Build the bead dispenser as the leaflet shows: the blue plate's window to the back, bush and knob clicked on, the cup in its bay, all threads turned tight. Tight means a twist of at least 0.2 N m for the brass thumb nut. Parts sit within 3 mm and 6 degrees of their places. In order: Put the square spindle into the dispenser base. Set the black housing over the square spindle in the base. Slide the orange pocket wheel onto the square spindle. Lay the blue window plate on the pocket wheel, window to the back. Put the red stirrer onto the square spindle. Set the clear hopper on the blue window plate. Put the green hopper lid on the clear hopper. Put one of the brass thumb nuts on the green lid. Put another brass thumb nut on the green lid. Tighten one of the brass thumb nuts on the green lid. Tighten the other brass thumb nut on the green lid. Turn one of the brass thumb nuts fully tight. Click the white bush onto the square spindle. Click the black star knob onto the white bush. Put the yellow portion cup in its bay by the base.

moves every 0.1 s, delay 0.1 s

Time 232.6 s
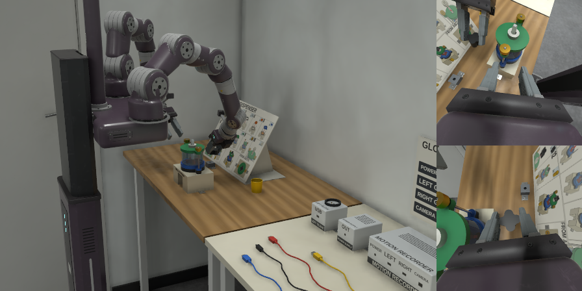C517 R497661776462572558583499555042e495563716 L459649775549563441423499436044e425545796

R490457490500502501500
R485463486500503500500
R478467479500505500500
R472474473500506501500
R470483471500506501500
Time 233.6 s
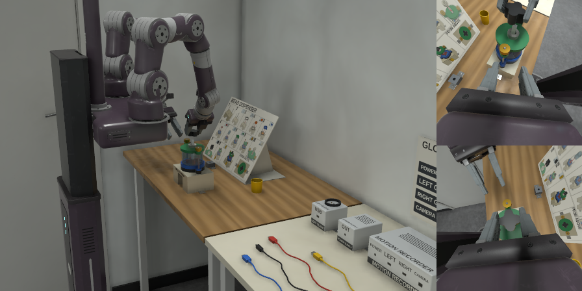C517 R478639758471572563591500541042e477534701 L459649775549563441423500436044e425545796

R498503497
hold
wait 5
R500500499
R500502499
R499503499
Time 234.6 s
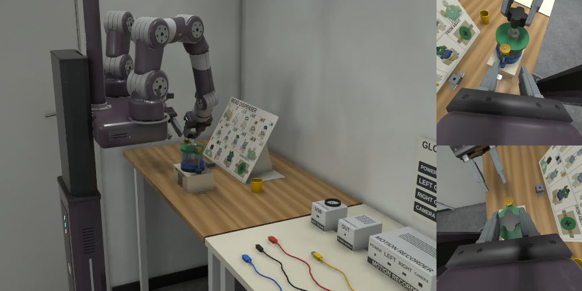C517 R477640757472572564591500540042e477535701 L459649775550564441423500436044e425545796

R499503499
R499503499
R499504498
R500504498
R500505499
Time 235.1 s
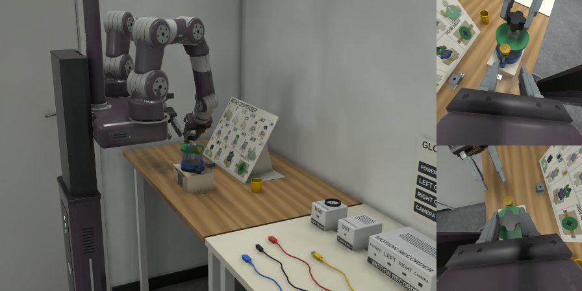C517 R477643757472572564591500540042e478537702 L459649775550564441423500436044e425544796

R500505499500499499500
R499505498
R499504498
R500502499
hold
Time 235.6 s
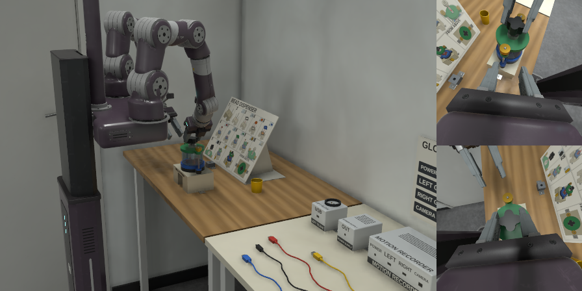C517 R477646756472572563591500541042e478539703 L459649775549564441423500436044e425544796

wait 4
R499501499
R499503499
R500505499
R500507499
R499510498
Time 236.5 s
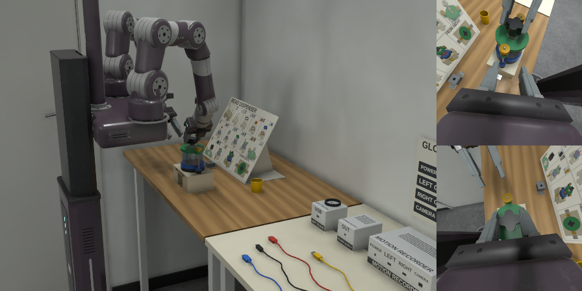C517 R477646757472572564591499541042e479540703 L459649774550564441423500436044e425545796

R499511498499500500500
hold
hold
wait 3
R499508499
R499505499
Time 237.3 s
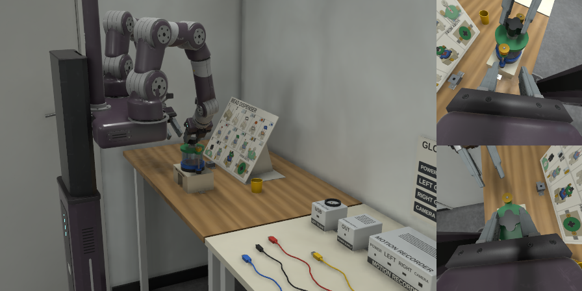C517 R477646757471571564591499541042e479540703 L459649774550564441423500436044e425545796

R499502499
R499500498
hold
hold
hold
hold
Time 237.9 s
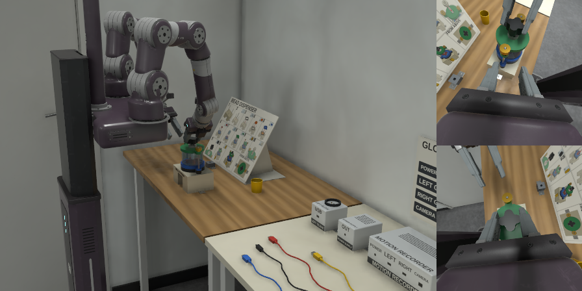C517 R477646757472572564591499541042e479540703 L459649775549564441423500436044e425544796

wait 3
R499500498499500500514
hold
R500499499
hold
R500496499
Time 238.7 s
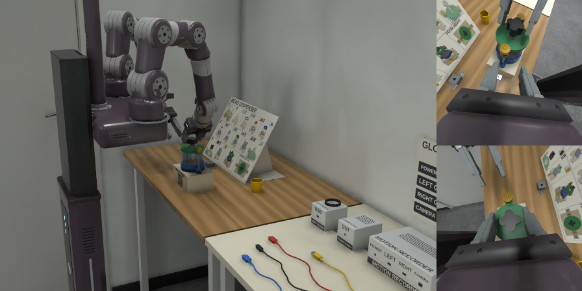C517 R477646756472572563591500541056e479539703 L459649775549564441423500436044e425544796

R500490499
R500483499
R499478499
R499479499
R500485500
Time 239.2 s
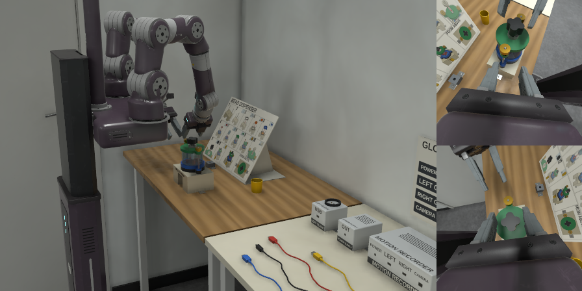C517 R477640756472572563591500541056e477534701 L459649775549564441423500436044e425544796

R500492499
R500496499
hold
hold
R499500499
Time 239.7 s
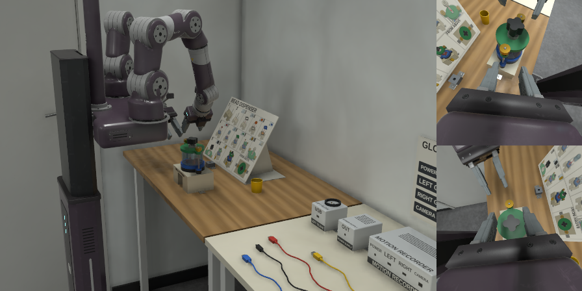C517 R477636757472572563591500541056e476531699 L459649775549564441423500436044e425544796

B495500500
B483500500
B468500499
B457500499
B455500499
B462500499
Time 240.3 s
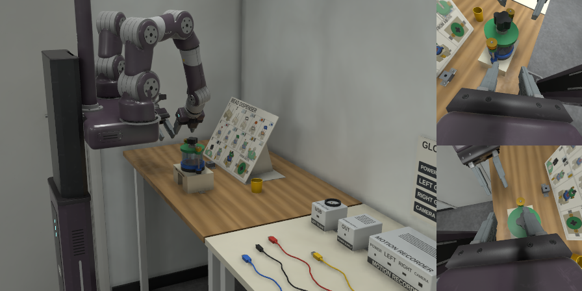C517 R466636752472572563591500541056e464530694 L449649770549564441423499436044e414544791

B477500499
R507502502500500501500 B493498500
B499491500
R506501501 B499480500
B497469500
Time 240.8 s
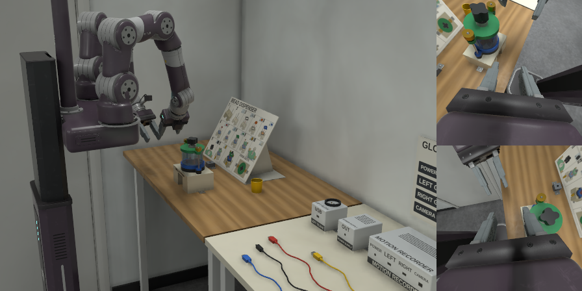C517 R457636746472572563591500541056e456531688 L440649764549563440423499436044e406545785

B495460500
B493452500
B493445501
B493439501
B492435500
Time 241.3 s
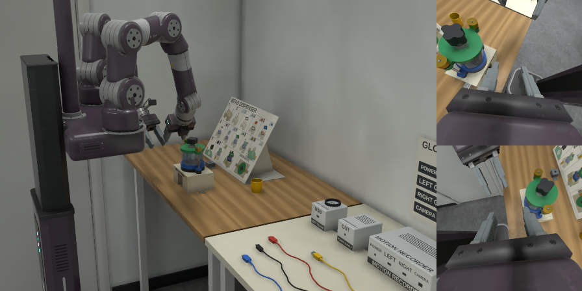C517 R463636723472572563591500541056e463531666 L446649742549564441423500436044e412544763

B492433500
B492432501
B492434501
B492436500
B493442500
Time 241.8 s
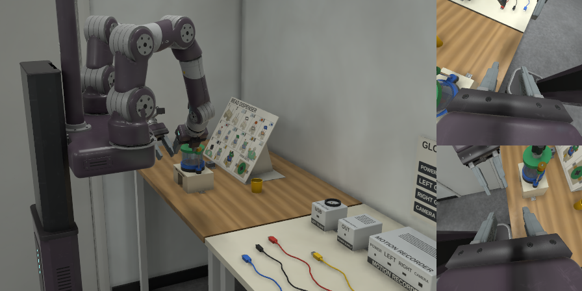C517 R475636689472572563591500541056e474531632 L457649707549564441423500436044e423544729

B494448500
B494455500
B495464501
B497474501
B498484500
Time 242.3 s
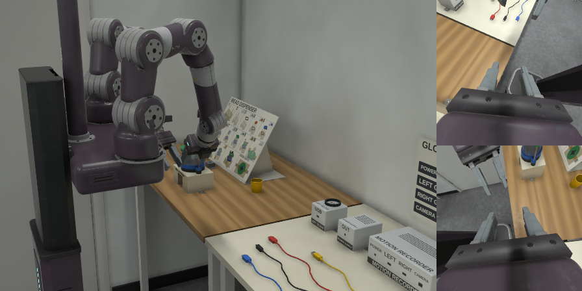C517 R483636663471572563591500541056e482531607 L466649681549564441424500436044e431545704

hold
hold
hold
hold
hold
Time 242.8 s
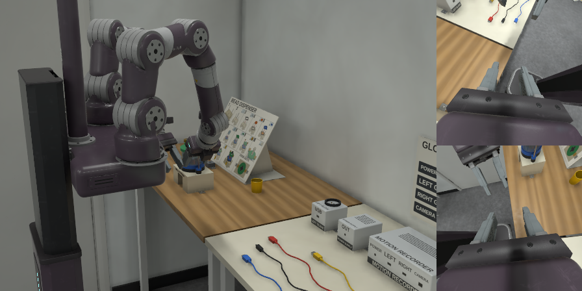C517 R484636661472572563591500541056e483531603 L467649679550563441424500436044e432544700

hold
hold
hold
L505501504500497500520
L512504509501493500500
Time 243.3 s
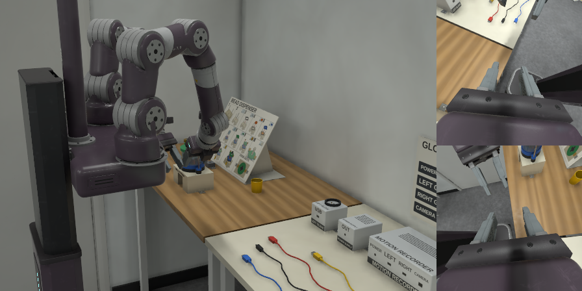C517 R484636660471572563591500541056e483531603 L467649678550564441424500436044e432545700

L521508515501489501500
L529511521501484501500
L533512526502481501500
L534512527502481501500
L534512527502480501500
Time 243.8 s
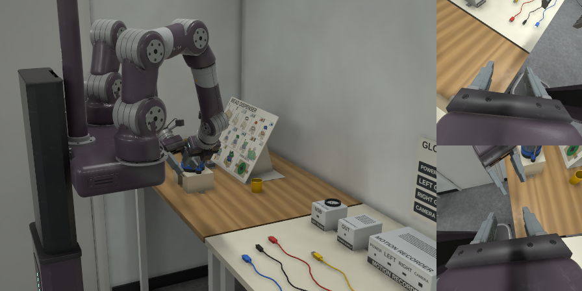C517 R484636660472572563591500541056e483531603 L479654688560565454440499420064e436549700

L534513528502480501500
L534513528502480501500
L533512528502480501500
L533512528501479501500
L533512528501479501500
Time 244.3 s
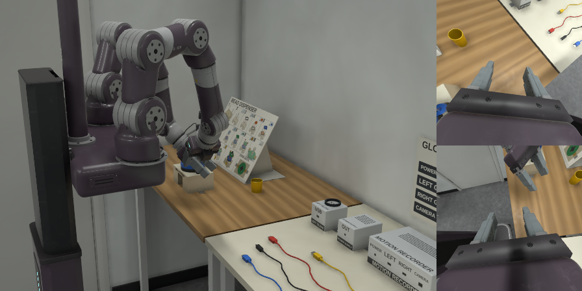C517 R484636660472572563591500541056e483531603 L498661703570568478471499404064e445556699

L532512528502480501500
L532512528502480502500
L532512528501480502500
L531512527501480501500
L530512527501480501500
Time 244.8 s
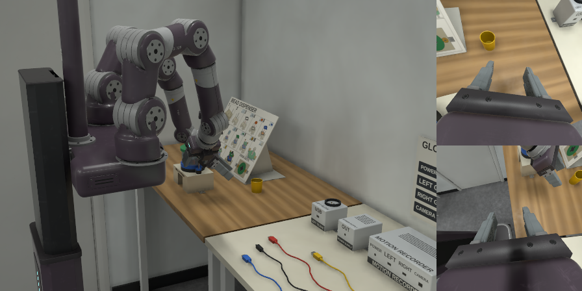C517 R484636660472572563591500541056e483531603 L516669718571570505507499400064e454565696

L529511526501481502500
L525509522501483502500
L520506517501486501500
L513503511500491500500
L508501506500495500500
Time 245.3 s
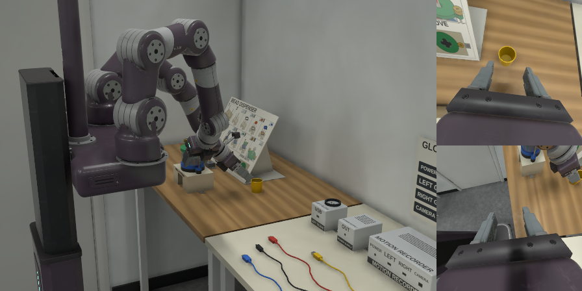C517 R484636660472572563591500541056e483531603 L530676731564572526538500407064e463576693

L503500503
L500499501501499500500
hold
hold
hold
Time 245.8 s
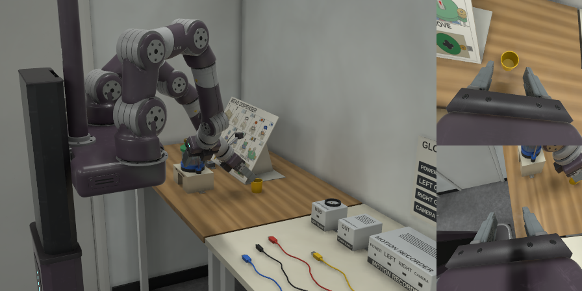C517 R484636660471572563591500541056e483531603 L532676733563572529542500409064e463578692

L505501502
L511504505500499500500
L516511507
L516517507500499500500
L510520505
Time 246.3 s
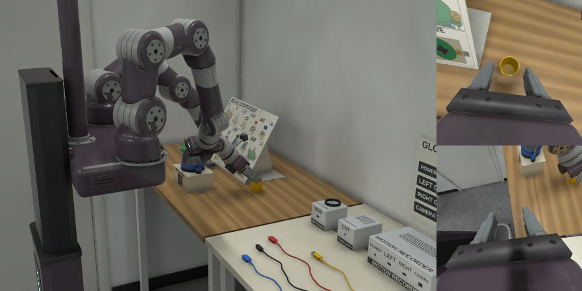C517 R484636660472572563591500541056e483531603 L538680735563572529543500410064e466582693

L503518501
L499513499
L499507499
L500503499
hold
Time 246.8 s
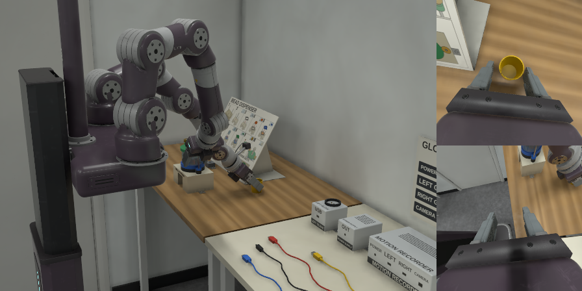C517 R484636660472572563591500541056e483531603 L540688736563572530543500410064e468592694

hold
L499498499
hold
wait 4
L500498498
hold
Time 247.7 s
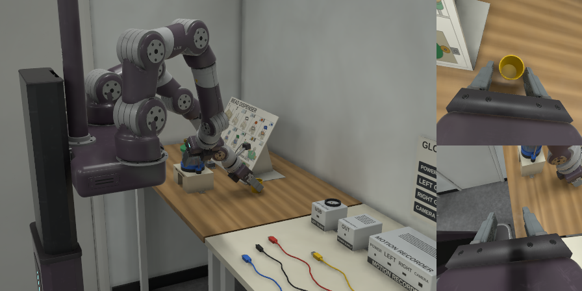C517 R484636660471572563591500541056e483531603 L540688736563572530543500410064e468592694

hold
hold
L500499499500500500460
L499499499500500500460
L499499499500500500460
L499499499500500500490
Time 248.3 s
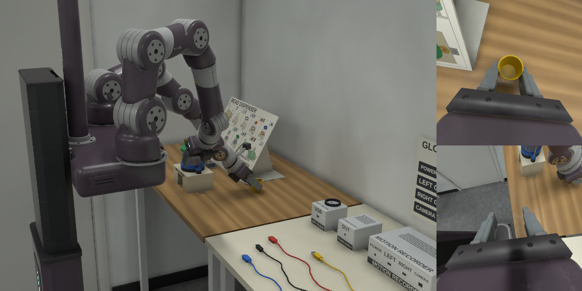C517 R484636660471572563591500541056e483531603 L540688736563572530543500410044e468592694

L499495499501500500490
Re501500499 L498488498501500500490e496492497
L493479496
L484473493
L474470490
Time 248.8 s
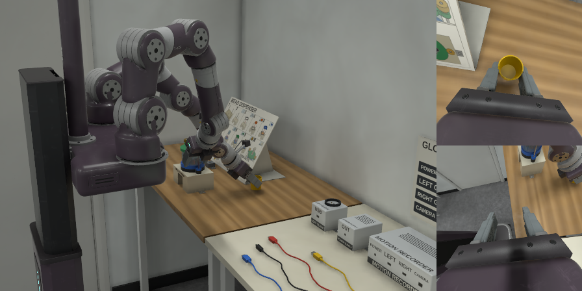C517 R484636660471572563591500541056e483531603 L538683736563572530543501410044e466588692

L466468487
L460467486499500500500
L459467487
L460467488
L461466489
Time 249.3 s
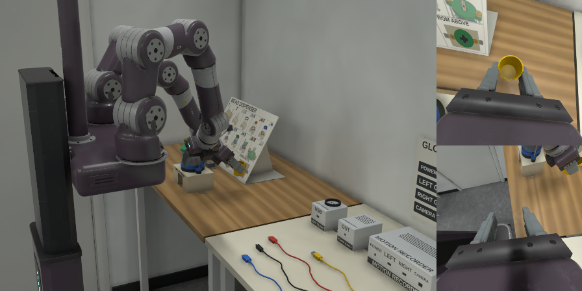C517 R484636660471572563591500542056e483531603 L520666730563572530543500410044e454567688

L461465490
L461465491
L460468492
L460473494
L462484497
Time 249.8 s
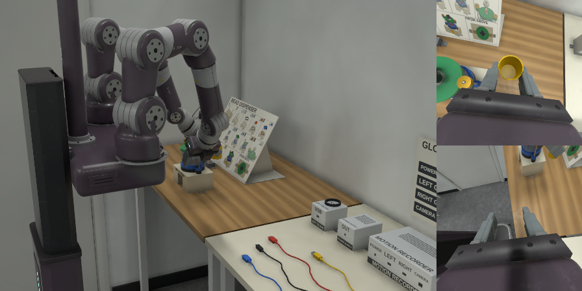C517 R484636660471572563591500541056e483531603 L499648725563572530543500410044e440546683

L463497499500501500500
L462511501
L461523504
L460531507
L460534511
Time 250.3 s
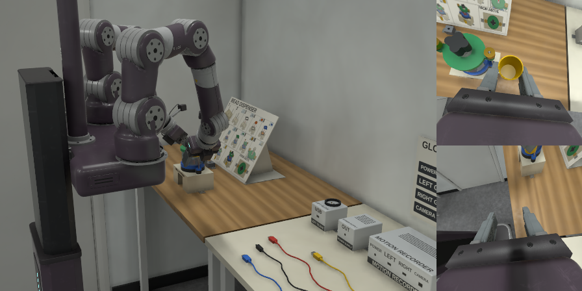C517 R484636660471572563591500541056e483531603 L479649725564571529542500409044e430543687

L462535515500500501500
L466537518
Re500500499 L472539520e485534546
L477540521
L482539519
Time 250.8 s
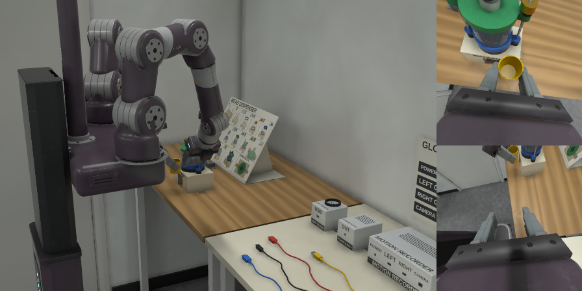C517 R484636660472572563591500541056e483531603 L460668734564571529541499409044e421559705

L488532516
L492523510
L495514506
L497507503
hold
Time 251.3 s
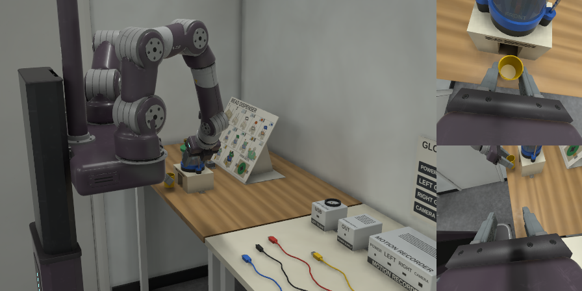C517 R484636660472572563591500541056e483531603 L455684742563572529542500409044e417575713

hold
hold
L500499499
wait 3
L505500502
L511502505
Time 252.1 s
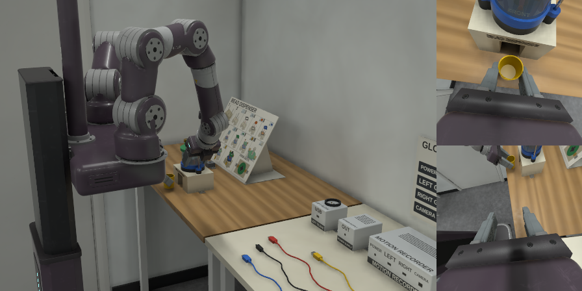C517 R484636660472572563591500541056e483531603 L454685743563572529542500409044e417576713

L515503507
L515503508
L511502506
L506502502
L503501500
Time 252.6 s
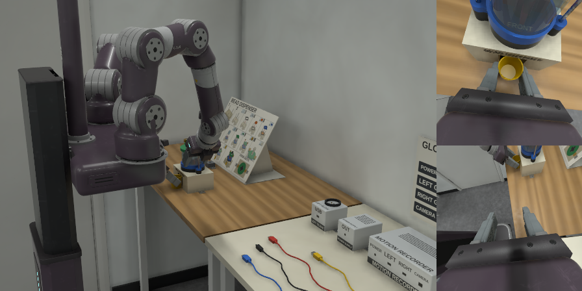C517 R484636660472572563591500541056e483531603 L461687747563572529542500409044e422578714

hold
hold
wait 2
L499499499500500500518
hold
hold
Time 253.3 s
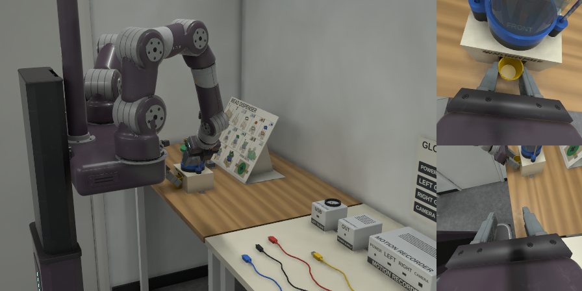C517 R484636660471572563591500541056e483531603 L462688747563572529542500409058e422579714

hold
L497500497
L491501495
L485502492
L482504490
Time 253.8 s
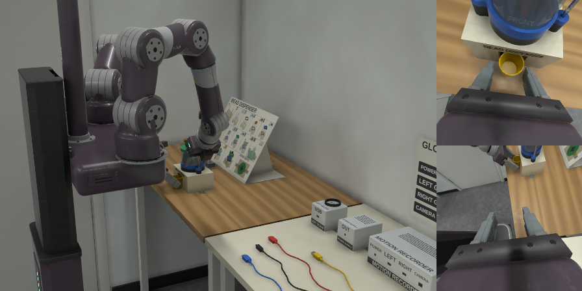C517 R484636660471572563591500541056e483531603 L459688746563572529542500409062e421579714

L484504491
L488502494
L493501496
hold
hold
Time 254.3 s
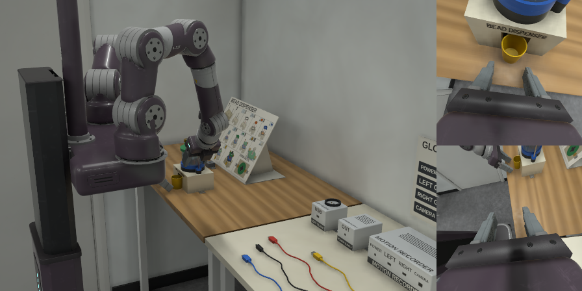C517 R484636660472572563591500541056e483531603 L453690743563572529542500409062e416580714

hold
hold
hold
L500499499500500500460
hold
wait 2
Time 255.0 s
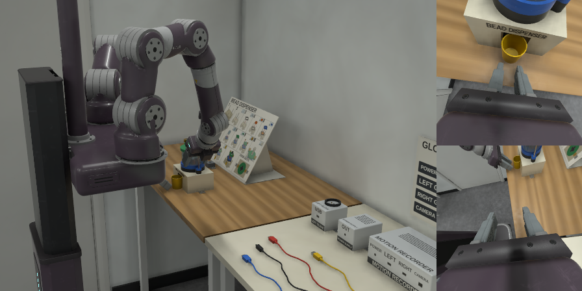C517 R484636660472572563591500541056e483531603 L453690743563572529542500409022e416581714

L502498500
L505499502
L508499503
L511499504
L512499505
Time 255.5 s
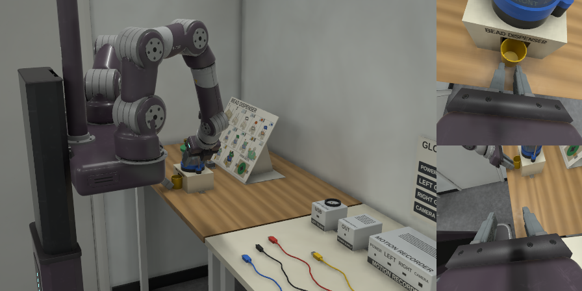C517 R484636660472572563591500541056e483531603 L455690744563572529542500409022e417581714

L511499504
L509499503
L508499503
L505498502
L502498500
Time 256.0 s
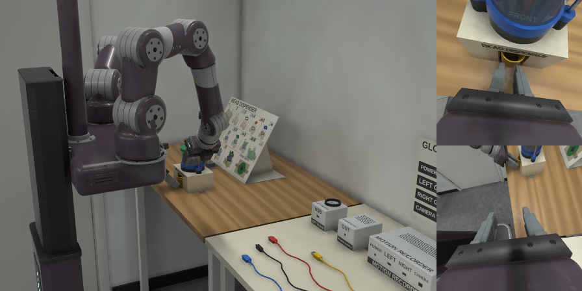C517 R484636660472572563591500541056e483531603 L461691747563572529542500409022e422581714

hold
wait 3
L503499500
L506499501
L506499501
L504499501
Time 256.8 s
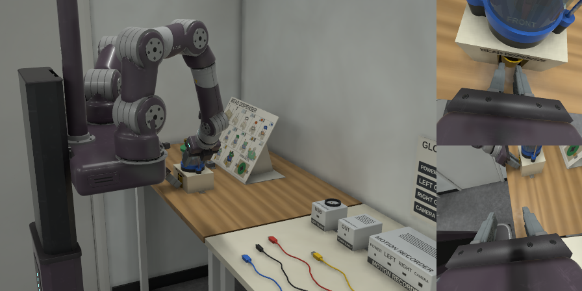C517 R484636660472572563591500541056e483531603 L463690747563572529542500409022e423581714

L502499500
L501499500
hold
hold
L493498496500500500504
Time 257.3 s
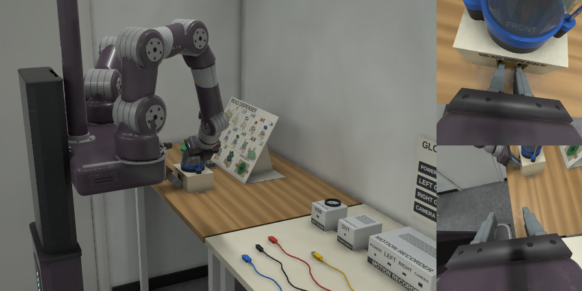C517 R484636660472572563591500541056e483531603 L464691748563572529542500409022e424582714

L486495492
L478486488
L473475486
L476464488
L481458490
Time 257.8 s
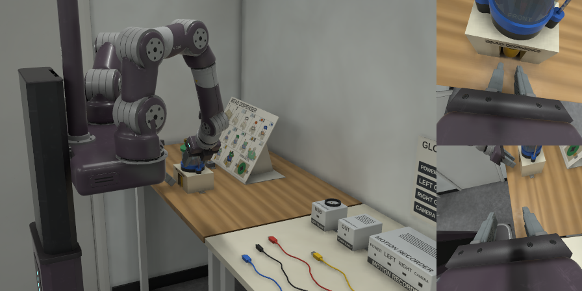C517 R484636661471572563591500541056e483531603 L456685744563572529542500409026e418575713

L486459492
L488463493
L491471494
L492477496
L495484497
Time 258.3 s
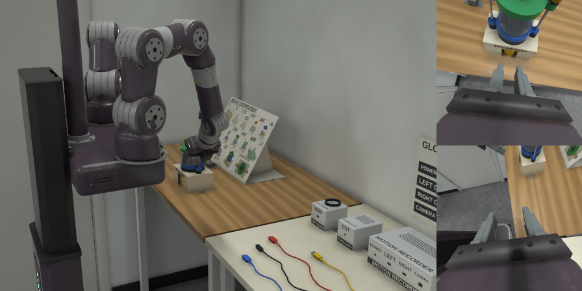C517 R484636660471572563591500541056e483531603 L448666740563572529542500409026e411556709

L497490498
L499495498
hold
hold
hold
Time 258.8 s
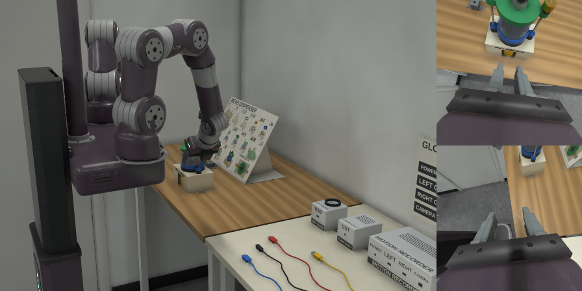C517 R484636660472572563591500541056e483531603 L446661739563572529542500409026e410551708

hold
hold
hold
hold
hold
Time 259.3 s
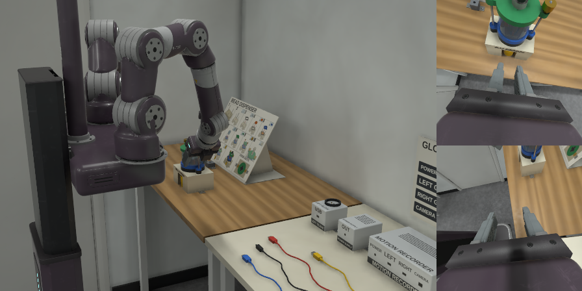C517 R484636660472572563591500541056e483531603 L446661739563572529542500409026e410551708

hold
